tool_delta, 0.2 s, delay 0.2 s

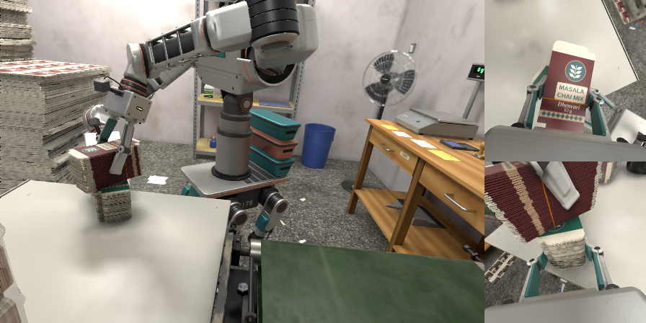R -334 387 677, 41 50 -76, -88 0 -48, 75. L -309 289 624, -26 90 -35, -80 0 60, 75. Camera 413, 3 38 92, 100 -9 0

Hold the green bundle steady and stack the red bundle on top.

R500500500500500500540 L498500504500500499540
